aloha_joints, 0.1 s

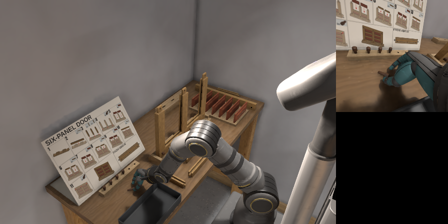R joints -26 39 -20 119 6 -21 59, 549 59 24, 32 39 -86, 78 -63 0, 15, tips 13 20 104, 13 58 105, 5 36 62. Torso joints 589. Base. Camera -64 662 979, 48 -67 -56, -81 -58 0
[-0.459, 0.683, -0.356, 2.072, 0.100, -0.360, 1.023, 0.19, 0.013, 0.020, 0.104, 0.013, 0.058, 0.105, 0.005, 0.036, 0.062, 0.589, 0.000, 0.000, 0.000]

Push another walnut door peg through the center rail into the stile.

[-0.458, 0.721, -0.350, 2.062, 0.113, -0.385, 1.027, 0.19, 0.013, 0.020, 0.104, 0.013, 0.058, 0.106, 0.005, 0.036, 0.062, 0.589, 0.000, 0.000, 0.000]
